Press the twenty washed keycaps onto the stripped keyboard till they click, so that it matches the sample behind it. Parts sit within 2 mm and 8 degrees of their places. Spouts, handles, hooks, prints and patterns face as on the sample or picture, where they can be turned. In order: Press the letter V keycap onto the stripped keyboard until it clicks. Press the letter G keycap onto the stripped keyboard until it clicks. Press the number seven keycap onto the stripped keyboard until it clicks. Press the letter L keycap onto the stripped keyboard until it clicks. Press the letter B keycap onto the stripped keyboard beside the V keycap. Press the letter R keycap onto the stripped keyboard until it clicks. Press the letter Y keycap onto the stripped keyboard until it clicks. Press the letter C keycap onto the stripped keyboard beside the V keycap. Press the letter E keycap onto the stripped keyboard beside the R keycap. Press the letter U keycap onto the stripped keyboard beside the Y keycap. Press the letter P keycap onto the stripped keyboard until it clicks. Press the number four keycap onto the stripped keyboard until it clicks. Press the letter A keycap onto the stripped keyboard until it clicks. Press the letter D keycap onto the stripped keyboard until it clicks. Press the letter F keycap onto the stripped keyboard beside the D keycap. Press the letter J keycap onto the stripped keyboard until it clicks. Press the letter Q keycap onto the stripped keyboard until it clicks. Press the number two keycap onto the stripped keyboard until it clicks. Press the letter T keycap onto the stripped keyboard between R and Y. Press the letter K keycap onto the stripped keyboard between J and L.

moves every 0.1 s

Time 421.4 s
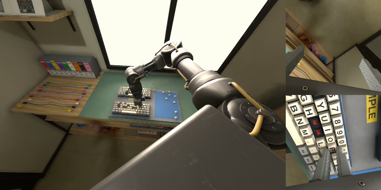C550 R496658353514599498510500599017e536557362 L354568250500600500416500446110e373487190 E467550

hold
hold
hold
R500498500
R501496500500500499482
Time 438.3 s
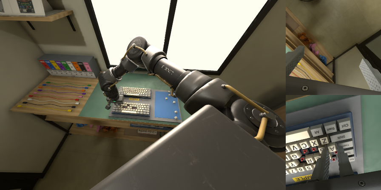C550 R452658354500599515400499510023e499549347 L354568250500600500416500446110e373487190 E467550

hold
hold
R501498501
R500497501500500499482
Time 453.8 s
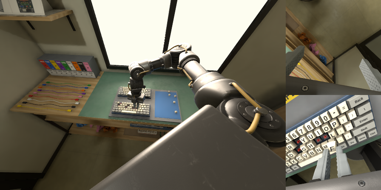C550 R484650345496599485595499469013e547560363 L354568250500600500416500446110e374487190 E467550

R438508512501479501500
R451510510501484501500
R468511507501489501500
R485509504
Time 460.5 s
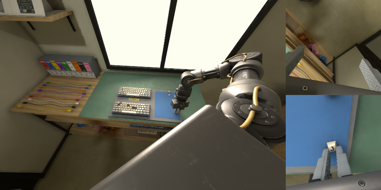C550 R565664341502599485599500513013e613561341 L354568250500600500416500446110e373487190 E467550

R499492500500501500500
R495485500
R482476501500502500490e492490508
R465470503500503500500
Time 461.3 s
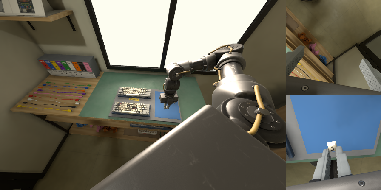C550 R539650343501599486600500505013e593557354 L354568249500600500416500446110e374487190 E467550

R427497505500505500500e429501526
R426500505500506500500e429502520
R426503505500506501500e429504514
R426505506500505501500
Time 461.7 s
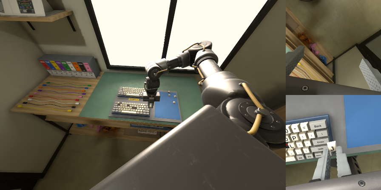C550 R514650345500599485600499499013e565558363 L354568250500600500416500446110e373487190 E467550

R430507505500505501500
R435508505500505500500
R449509504500504500500
R466510503501503501500
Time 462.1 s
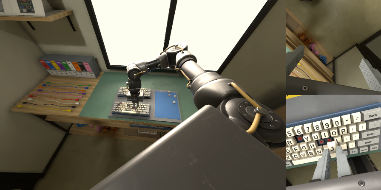C550 R485653347500599484600499492013e541561363 L354568250500600500416500446110e374487190 E467550

R484509501
R495507500
R500504500500500500500
hold
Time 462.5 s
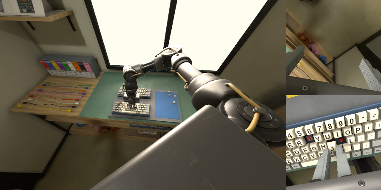C550 R480656347498599485600500490013e537563362 L354568250500600500416500446110e373487190 E467550

R500500500
hold
hold
hold
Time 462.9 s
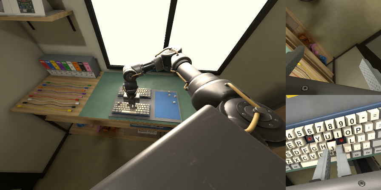C550 R481656347499599485600500490013e537563362 L354568250500600500416500446110e373487190 E467550

hold
R501500501
hold
R501500500
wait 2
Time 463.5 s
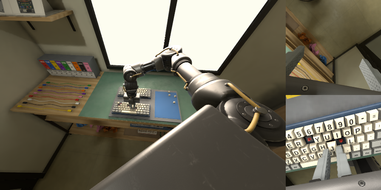C550 R481656347499599485600500490013e537563362 L354568250500600500416500446110e373487190 E467550

hold
R500502500
R500504499500499501500
R500505499
R501505500
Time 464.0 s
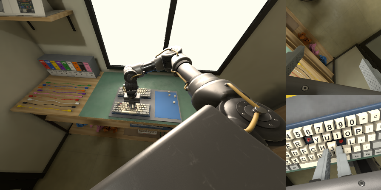C550 R481657347498599485600501491013e537564362 L354568250500600500416500446110e373487190 E467550

hold
R500502500500500500510
R500500500500500500505
hold
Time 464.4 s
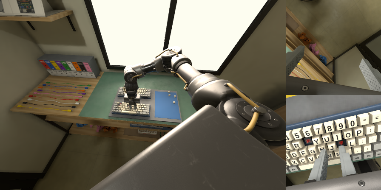C550 R481658347498599485600501491023e537564362 L354568250500600500416500446110e373487190 E467550

hold
hold
R500498500500501500500
R500497500500501499482
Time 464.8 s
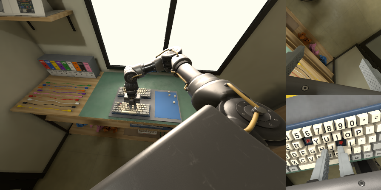C550 R481658347498599485600501491018e537564362 L354568250500600500416500446110e373487190 E467550

R500497500
hold
hold
R500501500
R500505500
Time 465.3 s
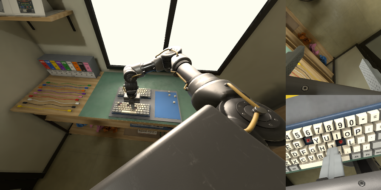C550 R481657347499599485600500490000e537564362 L354568250500600500416500446110e373487190 E467550

R500510500
R500513500
R500515500
R500516499
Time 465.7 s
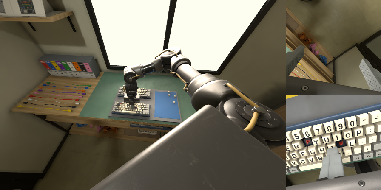C550 R480659348498599486600500490000e536565363 L354568250500600501416500446110e373487191 E467550

hold
hold
R500508500
R501501500499500500522
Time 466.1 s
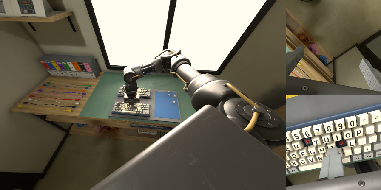C550 R480659348499599486600500490000e536565363 L354568250500600501416500446110e373487191 E467550

R501494500
R505488502499501500500
R516483507499504500500
R531484514500507500500e534486505
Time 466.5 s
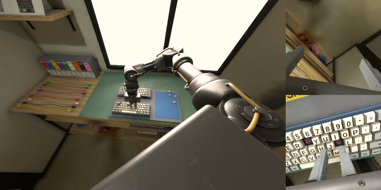C550 R483655348499599485599500488022e540562362 L354568249500600500416500446110e374487190 E467550

R546488522500511500500e551487504
R557492528500514500500e561490501
R563495530500515500500e566494497
R564495531500515500500e564493493
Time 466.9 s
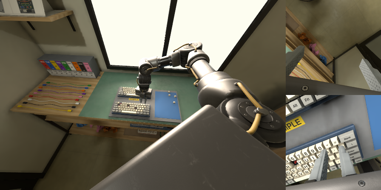C550 R501652357496599486596500474022e562558363 L354568249500600500416500446110e373487190 E467550

R564497530500515500500e559494490
R563498531500516500500
R563502531500516500500
R563506531500515500500
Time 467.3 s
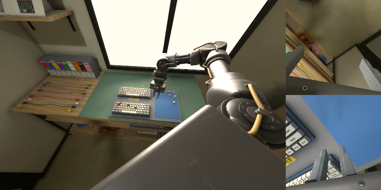C550 R529650371492599487588500452022e585557358 L354568250500600500416500446110e373487190 E467550

R563509531500515500500
R561512529500515500500
R552517525500513499500
R541520520500510499500
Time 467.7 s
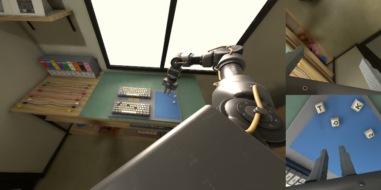C550 R550654381490599488578500437022e598558352 L354568249500600500416500446110e373487190 E467550

R523519511
R511514505501503500500e500502501
R502508501501501500500e498500502
hold
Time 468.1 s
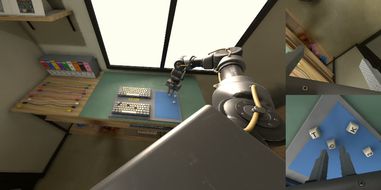C550 R559661385490599489573500431022e598560351 L354568249500600500416500446110e373487190 E467550

hold
hold
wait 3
R499499500
hold
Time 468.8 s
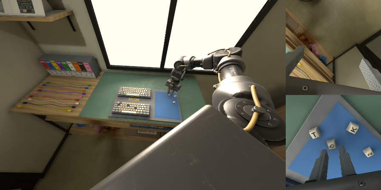C550 R558661385490599489573500431022e598560352 L354568250500600500416500446110e373487190 E467550

R499500500
hold
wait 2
R500504500
R500509500
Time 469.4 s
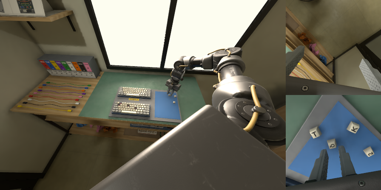C550 R558662385490599489573500431022e598560352 L354568250500600500416500446110e373487190 E467550

R500508500
R500504500500499500487
hold
R500500500500500500500
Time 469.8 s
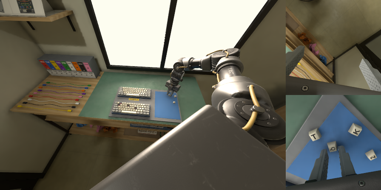C550 R558664385490599489573500432015e597561352 L354568249500600500416500446110e373487190 E467550

hold
R500499500
R499493499500499500500
R495484498500497500500
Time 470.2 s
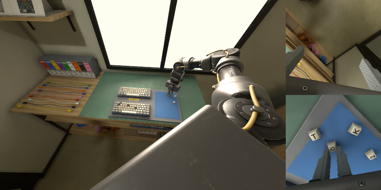C550 R558664385490599489573500432013e597561352 L354568250500600500416500446110e373487190 E467550

R483475495500490500490
R468470491500481500500
R451474486500471500500
R439482483500463499500
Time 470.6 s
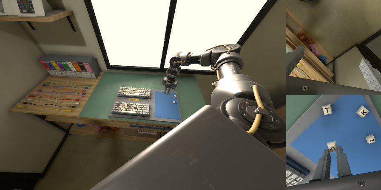C550 R547653382492599488587501450013e593557355 L354568250500600500416500446110e373487190 E467550

R434489481500460499500
R433492481499459500500e439491520
R433494481499459500500
R434496482500459500500
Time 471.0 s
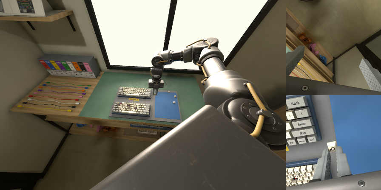C550 R524650375500599485600500497013e570554362 L354568249500600500416500446110e373487190 E467550

R434498482500459500500
R432500482500459501500
R432502482500459501500
R432504482500459500500
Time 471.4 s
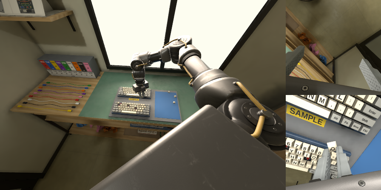C550 R495649367508599487583500556013e541553363 L354568249500600500416500446110e373487190 E467550

R433505482500459500500
R433506482500459500500
R434507483500459501500e426500471
R438508484500462501500e431499466
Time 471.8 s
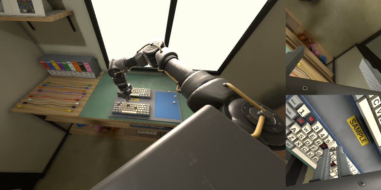C550 R468652360514599493540501592013e511554355 L354569250500600500416500446110e373487190 E467550

R452508489501471501500e448503471
R467509492501480500500
R484509496500490500500
R495507499
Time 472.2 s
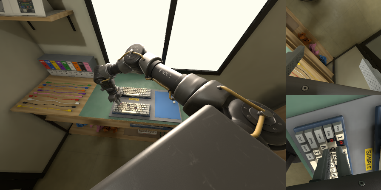C550 R454655357515599498510500599013e495555345 L354568250500600500416500446110e374487190 E467550

R501504501
hold
hold
hold
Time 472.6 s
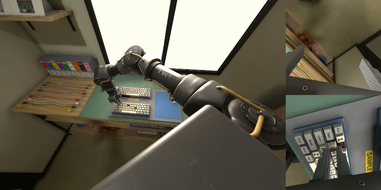C550 R454656357515599498510500599013e494556344 L354568250500600500416500446110e373487190 E467550

R501503500
R502505500500499501500
R502507500
R500505500
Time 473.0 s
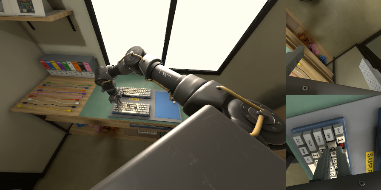C550 R454657357515599498510500600013e495557345 L354568250500600500416500446110e373487190 E467550

hold
R499501499500500500510
R500500499500500500506
hold
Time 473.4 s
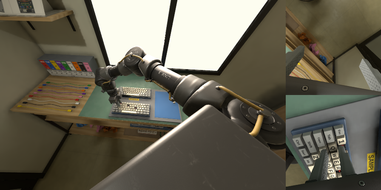C550 R454658357514599498509500600023e495558345 L354568250500600500416500446110e374487190 E467550

hold
hold
R500498501
R500496501501501500481
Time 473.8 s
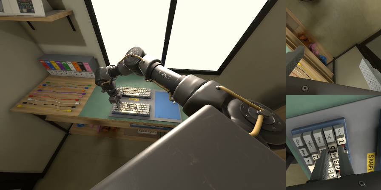C550 R454658357514599498509500600012e495557345 L354568250500600500416500446110e373487190 E467550

hold
hold
hold
hold
R500505500
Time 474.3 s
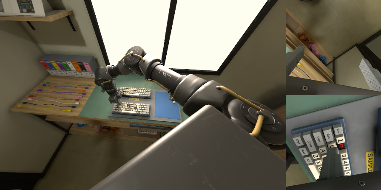C550 R454657357514599499510500599000e495557345 L354568250500600500416500446110e373487190 E467550

R500510500
R500513499
R501515499
R501516499
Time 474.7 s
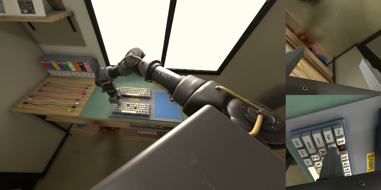C550 R453659358514599500510499599000e494558345 L354568250500600501416500446110e373487191 E467550

hold
hold
R501508500
R501502500498499499522
R502495500
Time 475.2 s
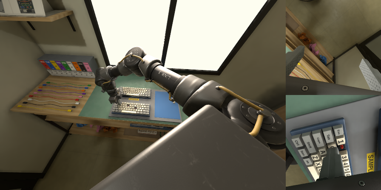C550 R454658358514599499510500600000e495558345 L354568250500600501416500446110e373487190 E467550

R505488500500500499500
R518483501500502500500
R534484502500502500500
R553489504500503500500
